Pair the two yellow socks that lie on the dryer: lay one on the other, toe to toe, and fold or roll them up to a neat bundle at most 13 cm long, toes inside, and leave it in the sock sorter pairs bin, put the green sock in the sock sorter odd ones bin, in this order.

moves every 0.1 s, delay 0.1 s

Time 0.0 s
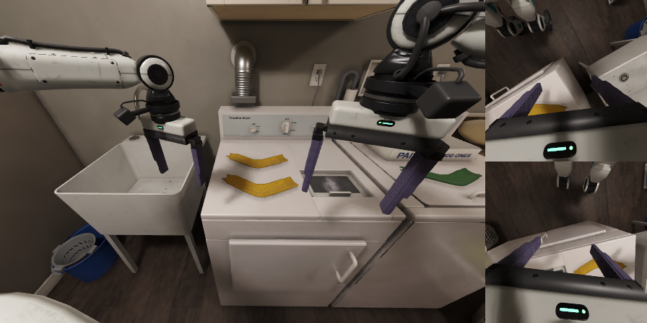C533 R549560307500600500408500540128e598504251 L456576343500600500408500539128e396504298

hold
B504500505
B513500518
B524501535
R499501503 L499502502 B535502550
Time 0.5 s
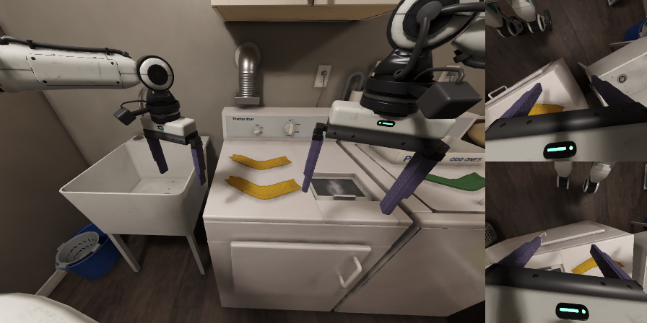C533 R549560307500600500408499540128e598505249 L456576343500600500408500539128e397504298

B543502560
B546502565
L500500500 B545503565
B541503559
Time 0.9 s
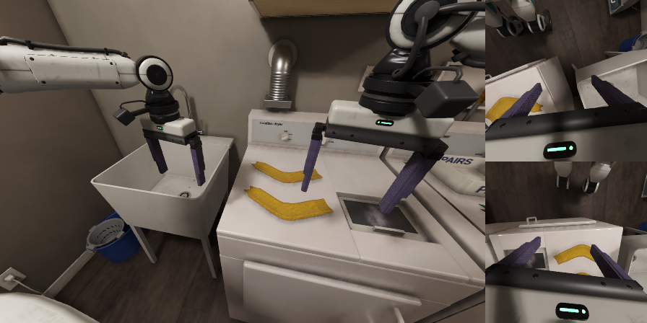C533 R549560307500600500408500540128e598504246 L455576343500600500408500539128e396504297

B533502548
B522501532
B510500515
R501499497 L501498499
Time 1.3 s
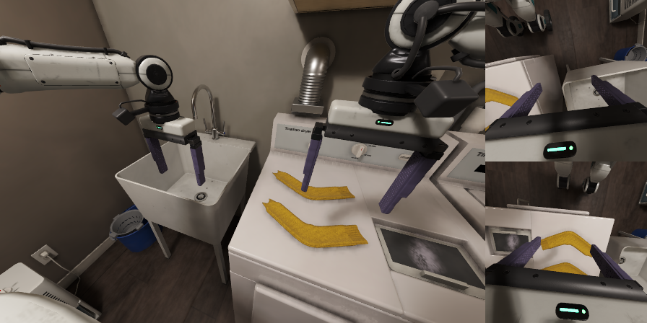C534 R549560307500600499408500540128e598504250 L455576343500600500408500539128e396504297

hold
hold
hold
L500501500
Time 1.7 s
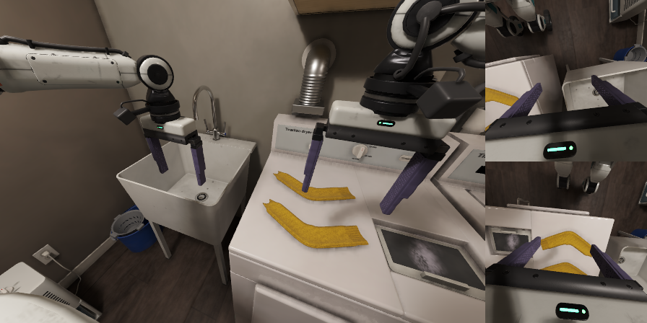C533 R549560307500600500408500540128e598504251 L456576343500600500408500539128e396504298

hold
hold
hold
R508503506503497499490
R518506513506494499471
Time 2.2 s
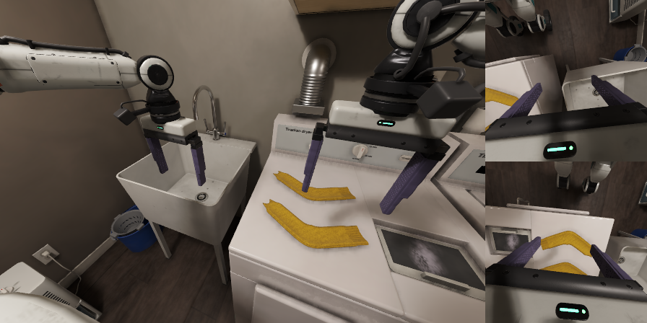C533 R549560307500600500408500540128e598504251 L456576343500600500408500539128e396504298

R527509520509491499500
R533510525512489498460
R535511528514488497460
R535511528514487498460
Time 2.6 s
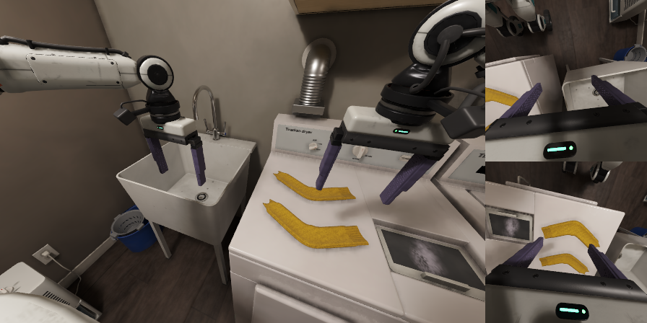C533 R559563315501599513404497527105e605508248 L456576343500600500408500539128e396504298

R536511528513487498475e520514484
R536510528513488497478
R534510527514488497500
R532510525513488498492
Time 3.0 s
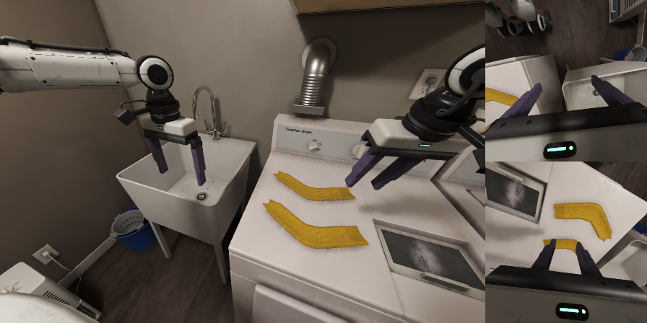C533 R575568327500595533400497508044e613515242 L456576343500600500408500539128e396504298

R526507520510491498500
R518504514507494498500
R509502507504497499500
R503501502502499500500
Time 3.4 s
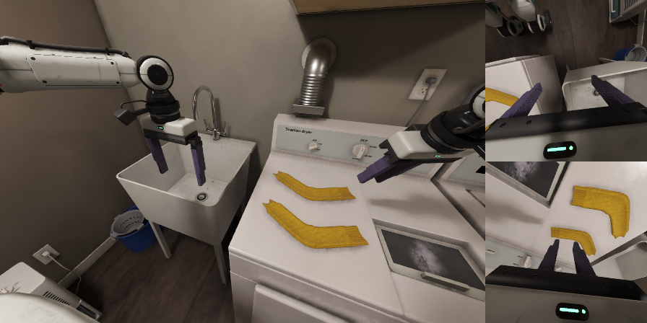C533 R586572336497589546400500493036e619522237 L456576343500600500408500539128e396504298

hold
hold
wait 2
L499500501
L497499502501499500500
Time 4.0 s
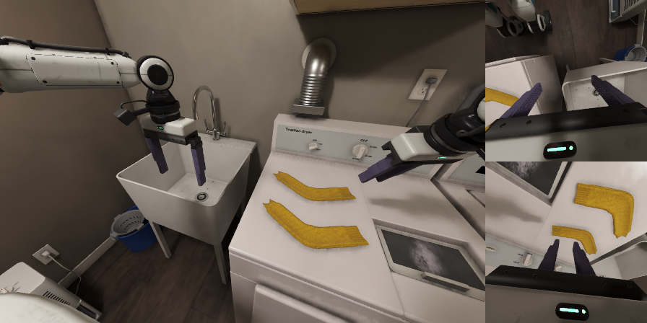C533 R587572337496588548400500492036e619522236 L456576343500600500408500539128e396504298

L493497504501497499500
L489496505502496498500
L485496507502495497500e488504491
L482495509503494497500e487505489
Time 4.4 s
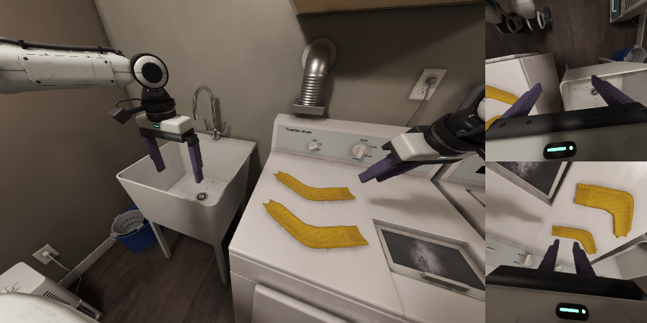C533 R587572337496588548400500492036e619522236 L453575345502600502407501536128e393505296

L480494510503492496500e485508488
L478496510503491496500e483511487
L476497510503491495500e482513486
L475498510503491494500e481517486
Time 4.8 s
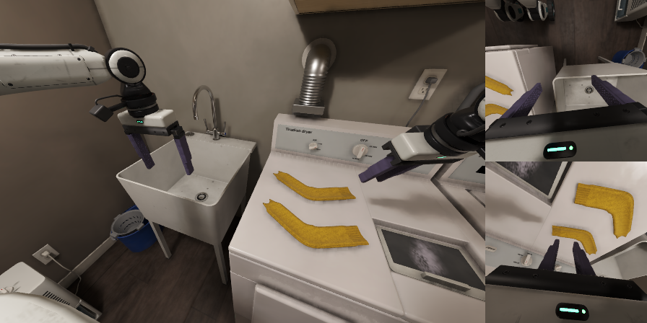C533 R587572337496588548400500492036e619522236 L444573349507600507403505526128e387509291

L476500509503491493500e481521486
L478504508503491493500e482525487
L481507509502491492500e484528489
L485509509502492491500e486531491
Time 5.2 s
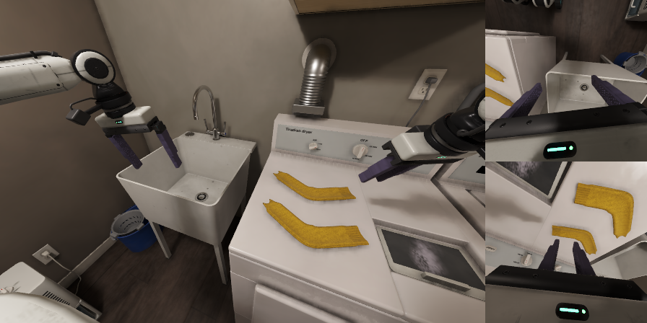C533 R587572337496588548400500492036e619522236 L434573353517598513402515513128e378518285

L490512508501493490500e489535494
L498514508501494490500e493537498
L506516510500496490500
L515516511500498489500e502539508
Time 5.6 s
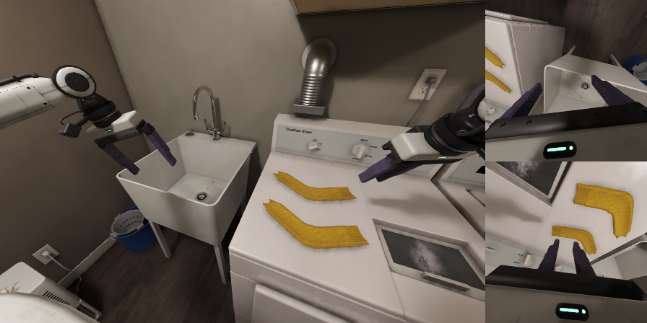C533 R587572337496588548400500492036e619522236 L430578357530594517405530502128e373534282

L522516511500500490500e508546514
L534513512501502490500
L541511512501504491500
L548507511502506492500e522529524
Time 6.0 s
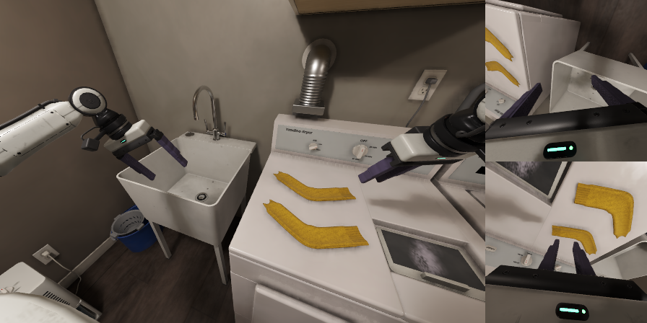C533 R587572337496588548400500493036e620522236 L440585361544588517411545502128e377551287

L555504511503508493500e526522527
L561501509503510495500e531517530
L565498506504512497500e535512531
L567495504506513499500e537505531
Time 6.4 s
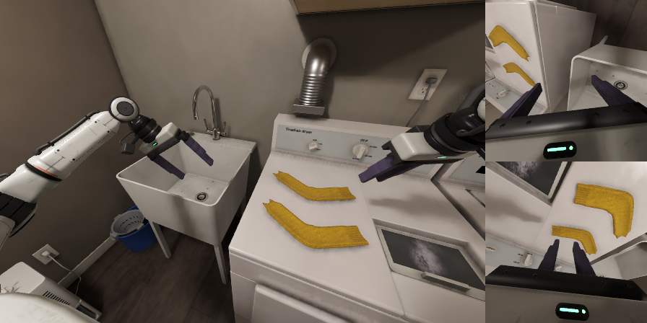C533 R587572337497588548400500493036e619522236 L463587366555583513416553514128e388561299

L567492501507514500500e539500530
R500500500 L565488498509514502500e540495528
L563485495510514503500e540488526
L559482493511514504500e539484523
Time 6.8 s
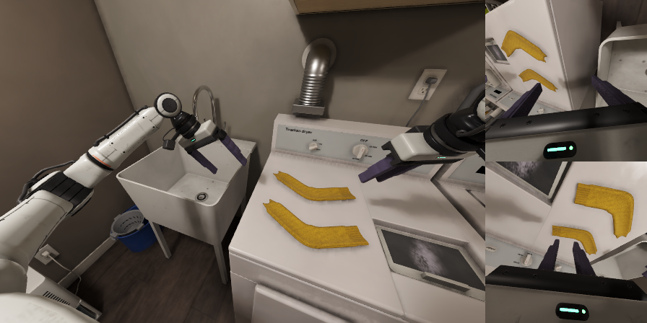C533 R587572337497588548400500493036e619522236 L492584366556582510421550537128e406562313

L554481492511513505500e537481519
L549481491512512505500e536479516
L544483491512511505500e532478512
L539486491512510506500e530478509
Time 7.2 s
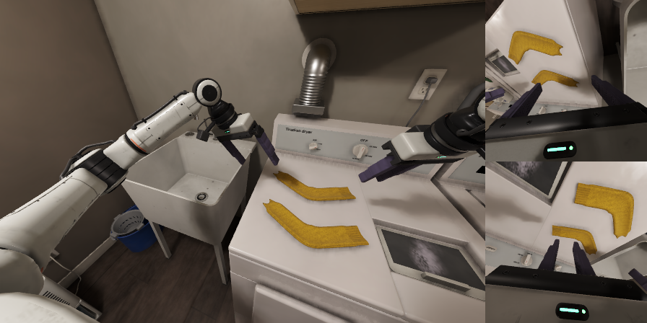C533 R587572337496588548400500493036e619522236 L516576363552585513428536559128e423553322

L534488492513509507500e529477507
L528493494512509507500e526480505
L522498496510508507500e520482503
L516501497508507506500e515486501
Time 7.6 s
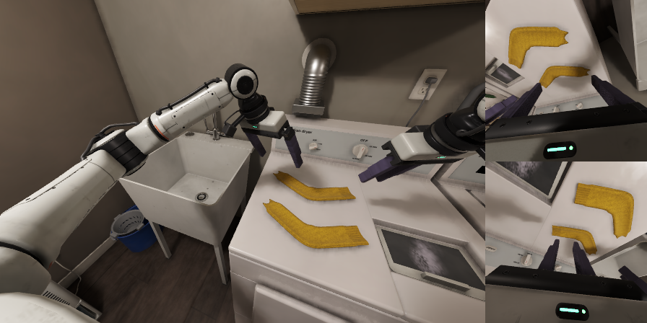C533 R587571337496588548400500493036e619522236 L531570360545587521435516574128e436543325

L512501498507506505500e512491501
L508503499505504504500e510493500
L505502500504502503500
L503501500502501501500
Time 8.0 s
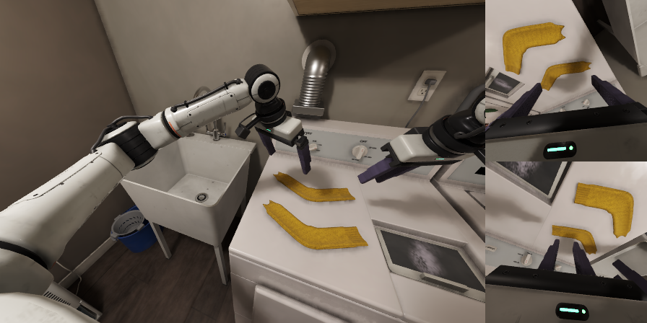C533 R587573337496588548400500492036e619523236 L537572359540588527441502580128e442540325

hold
hold
hold
R501509507 L501509507500500500460
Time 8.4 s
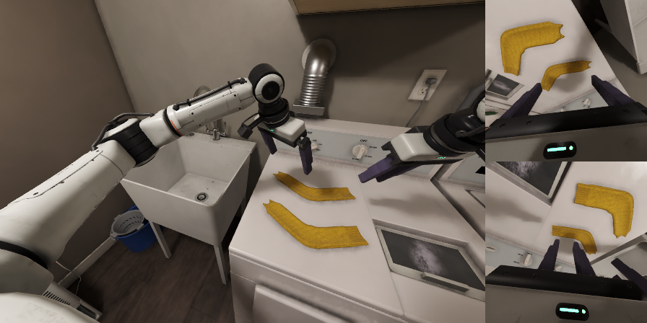C533 R587572337496588548400500493036e619522236 L538572359539588528441500581128e442539325

R503518514 L503518514500500500460
R505527521500501500500 L505527522500500501460
R507532525 L506532526
R507535527500501500500 L506535528500499500460
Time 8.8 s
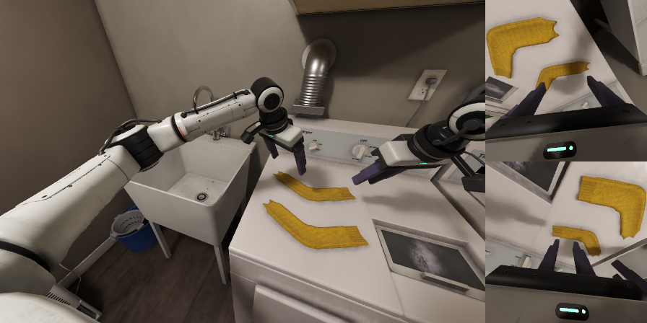C533 R589581343497588548400500493036e618525240 L539581366538588528441500581096e444542325

R507536527 L506535528500499499460
R507536527 L506535528500499499468
R507535525501501500500 L506535526501499500500
R505531518 L504532519
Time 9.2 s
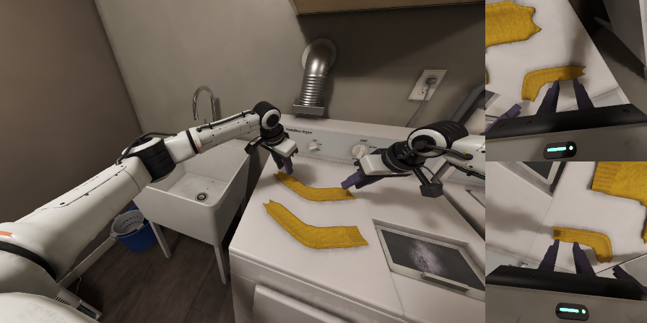C533 R592596355497588547400500494036e613533249 L542596378538588528440501580035e450549325

R503526510 L502527511
R501521504 L501521505e502506499
R500516502 L500516502
R500510500 L500509500
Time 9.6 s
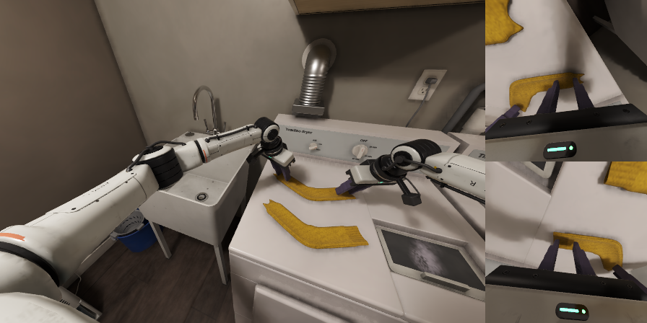C533 R593607359497588548400499495036e610540253 L543607382538588529440500580035e453553324

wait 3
R500502500 L500502500
R500503500 L500503500
hold
hold
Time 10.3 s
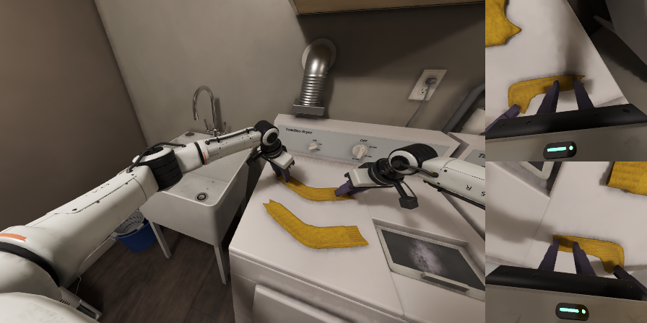C533 R593609359497588548400500495036e610541254 L543609382538588529440500580035e453554324

R499503500499500500490 L501503499499500500490
R498503500499500500490 L501503499499500500490
R497503500499500500490 L502503498500500501490
R496503500 L503503496
R496503500500500500490 L503503496499500500490
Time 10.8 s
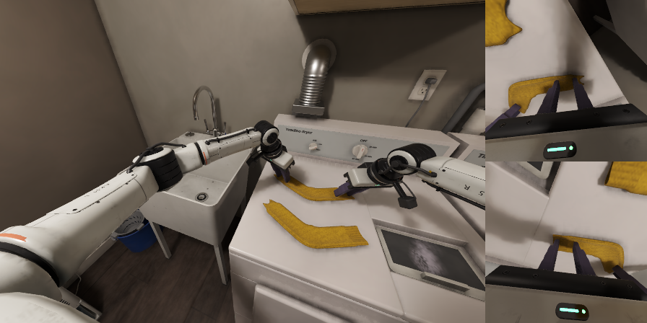C533 R592609359498588548400500495032e609541254 L543608382538588529440500580025e453554324

R496503500500500500490 L503503496499500500490
R496503499499500500490 L503503497500500500490
R495503499499500500490 L503503496500500501490
R495503500500500500490 L502503497499500501492
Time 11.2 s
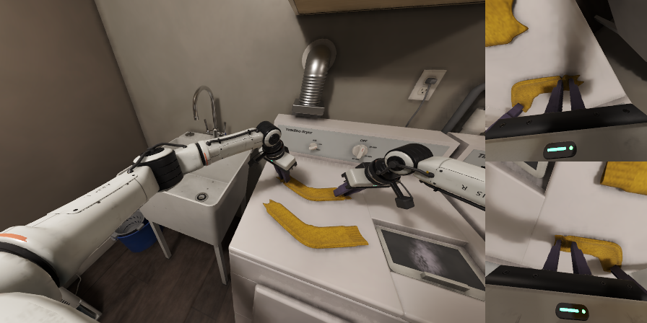C533 R590609359498588548400500495022e609541254 L545608380539588529440500580015e453554324

R496503500500500500492e499497501 L503503497499500500492e502500500
R498503500499500500494 L502503498500500500493
L501503499500500500495
hold
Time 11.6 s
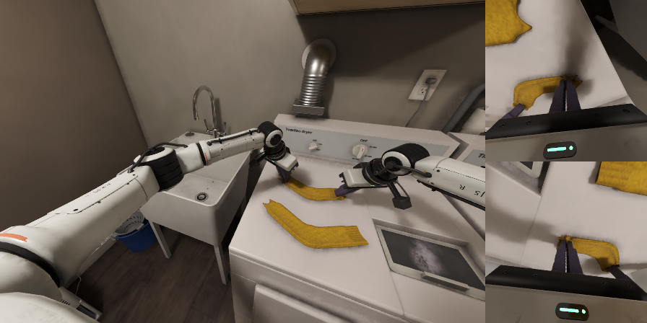C533 R589609359498588548400501495004e609540255 L545608379538588529440500580005e454554324

hold
hold
hold
R499492500 L500493500
R499481500 L500481500
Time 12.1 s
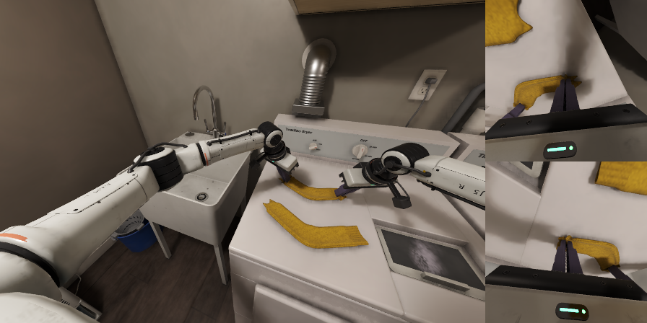C533 R589608359498588548400500495004e609540255 L545608379539588529440500580002e454554324

R500471500 L500471500
R499467497 L499467497
R496469488 L496469489
R492475479 L492475480
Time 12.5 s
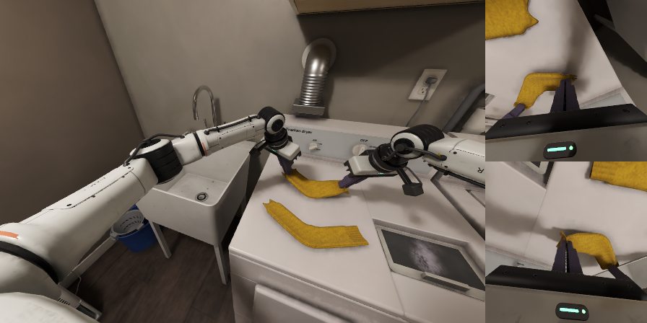C533 R588596358498588548400500495004e609535254 L545596378539588529440500580002e453549324

R488484470 L487484470
R485493463 L485493463
R484499460 L484499460e475500501
R484500459e515493475 L484501460499501501500e476499500
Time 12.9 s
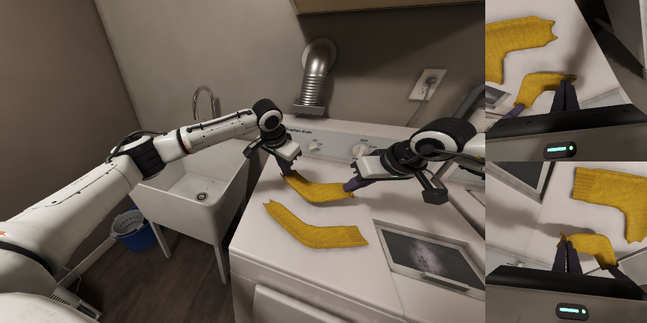C533 R583590344498588548400501495004e615529245 L540590364539587529440500580002e444548325

R484501459 L484500459
R484500460500501501500 L484500459
R484500460 L484501459
R484499461499500500500 L484501461
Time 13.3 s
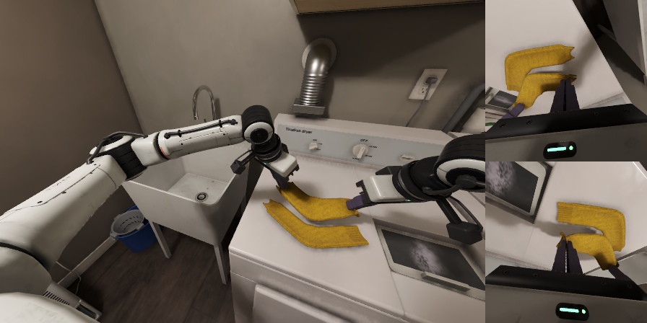C533 R576590326498587548400500496004e621527234 L532589347539588529440500580002e434548325

R487500468 L487500468
R490501476 L491500476
R495501488 L496501487
R499500497
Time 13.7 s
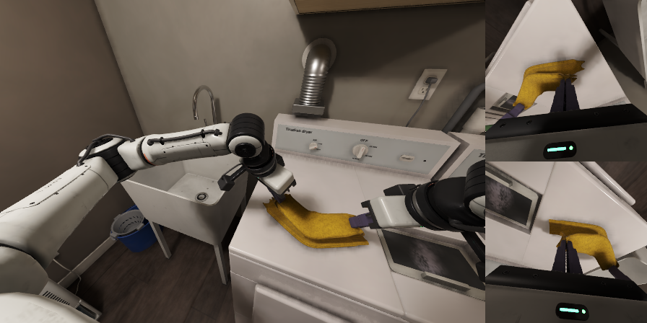C533 R571590314498588548400500496004e624527228 L527589334538588529441500580002e429548324

R500500500 L500501500
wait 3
L500500500
hold
hold
R500502500 L500501500
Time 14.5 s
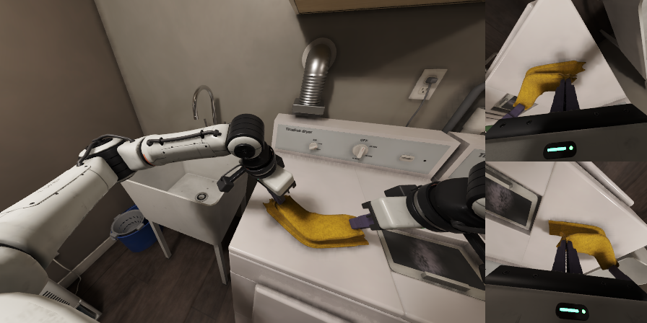C533 R571590313498588548400500496004e624527227 L527589334538588528441500580002e429549324

R500509500 L500509500
R500517500 L500517500
R500521501e500506503 L500521501
R501522503e500505503 L501522503
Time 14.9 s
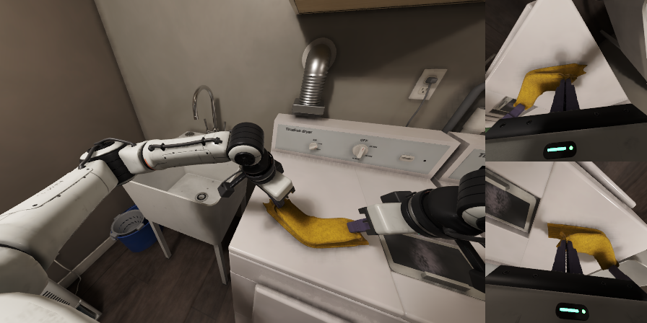C533 R571595313498588548400500496004e625528228 L527594334538588528441500580002e429550324

R503521505 L502522506
R504520507 L504519508e500506499
R504517508 L504517508
R503514507500500500526 L503514506500500500528
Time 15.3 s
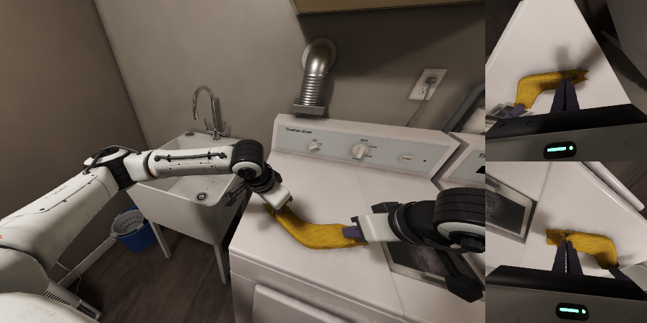C533 R572604316498588548400500496004e624532230 L529604336538588528441500581002e428555323

R502510504 L502510504
R501505502 L501505502
R503502500 L498502502
R505500500 L496501504
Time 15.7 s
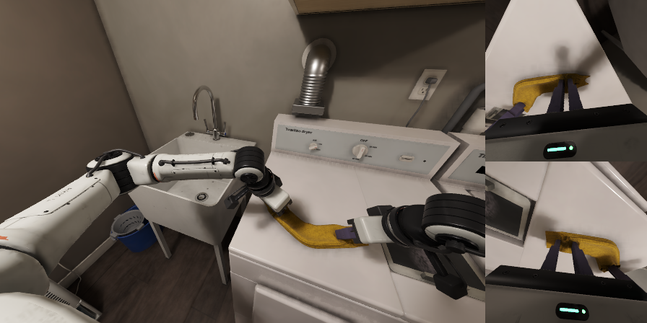C533 R573608317498588547400500496030e624534231 L529607338538588528441500581021e429557323

R504500500
hold
hold
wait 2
R500488500 L500488500
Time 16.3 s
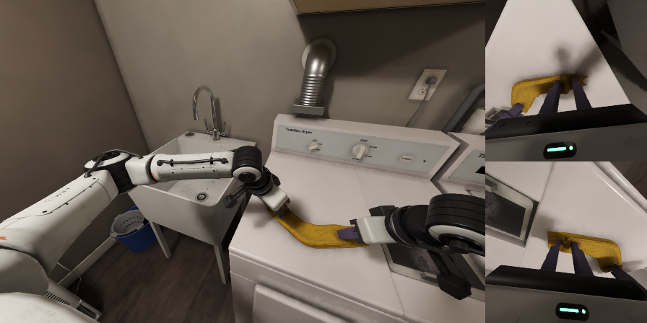C533 R574608317498588547400500496030e624534230 L528608339538588528441500580030e428557322

R501475498500500500515 L501477499500499500518
R508466490 L506471493501496500500
R517466480498501500500 L512473487501491500500
R526473469497502500500 L518484480500486499500
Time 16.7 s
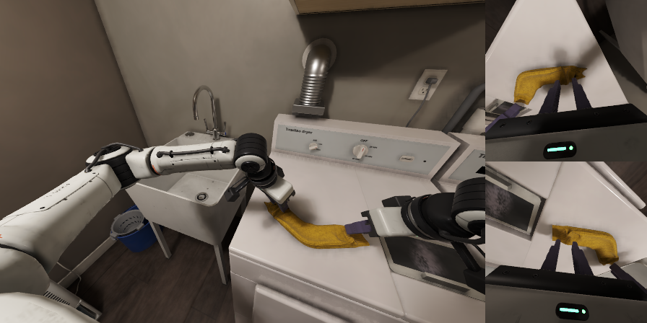C533 R577597314498588547400500496030e626530227 L530598337537588530437500578030e430553323

R531482462496502500500 L521496477500483499500
R534486460496502500500 L521502476501483500500e543496501
R534486459496502500500 L520502477501484500500e544495498
R534486459496502500500 L516501482501487499500e535500496
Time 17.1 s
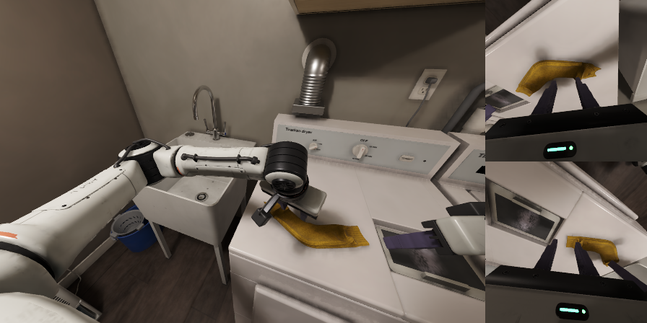C533 R590588298499590543400500499045e630529208 L539596327529587539420500560048e447551325

R533486459495502500500 L511501487500491499500
R533486459495502500500 L505501493
R534486459495502500500 L501501498500499500500
R534486459495502500500 L500500500
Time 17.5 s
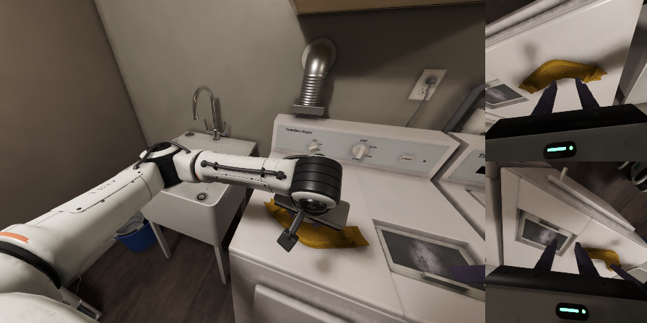C533 R604582280500593538400499502045e630533188 L543596322525587542414500551048e458551323

R534486460495502499500
R534486461496502499500 L500500500
R531488463496502500500
R522492475
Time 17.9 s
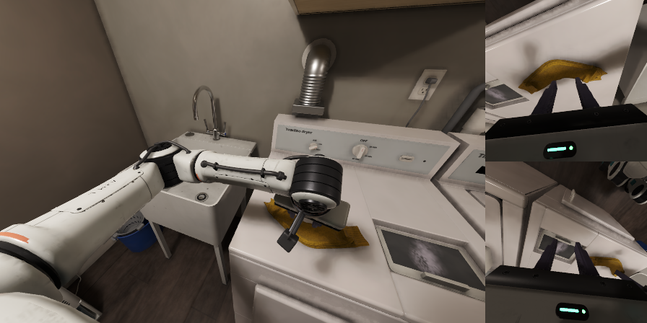C533 R619576263501595533400500504045e626539173 L543596322525587543414500551048e458551323

R512496488
R507498493498501499500
R506497493e501505502 Le500500499
R506497494e501509503 Le500500499
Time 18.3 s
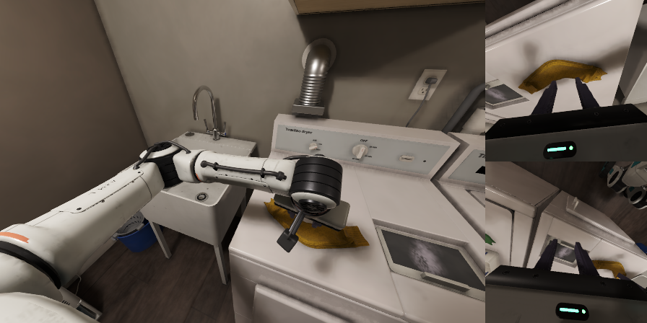C533 R624574257502595530400500506045e624541169 L543596322525587543414500551048e458551323

R504498496e501509503 Le499500500
R502499498499500500500e500504503
hold
hold
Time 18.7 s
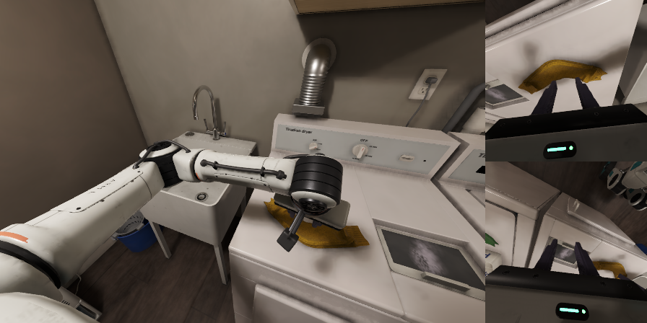C533 R625573256502596529400500506045e625544170 L543596322525587543414500551048e458551323

hold
L500510500
L500519500
L500522500
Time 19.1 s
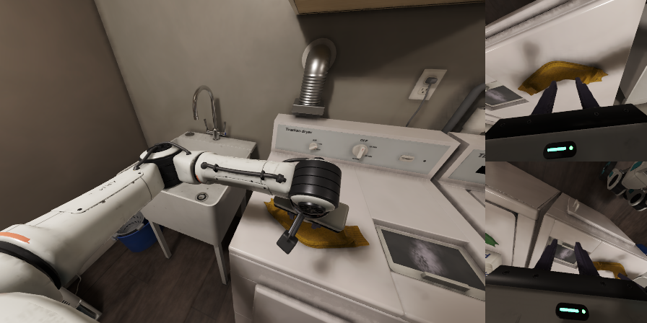C533 R625573256502596529400500506045e625544170 L543599322525587543414500551048e458552323

L500520500
L500518500
L500514500500500500488
L500509500
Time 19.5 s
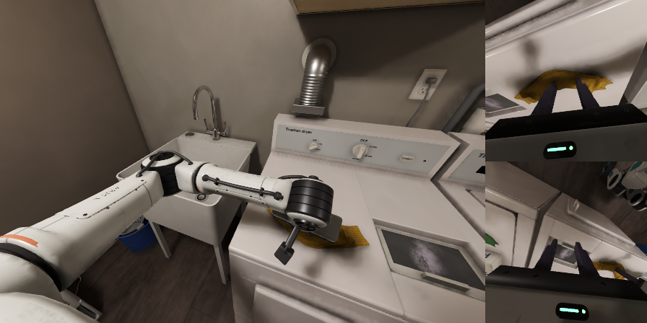C533 R625573256502596529400500506045e625544170 L543607322525587543414500551048e457557322

L500504500500500500490
L500503500
hold
L500503500499500501490
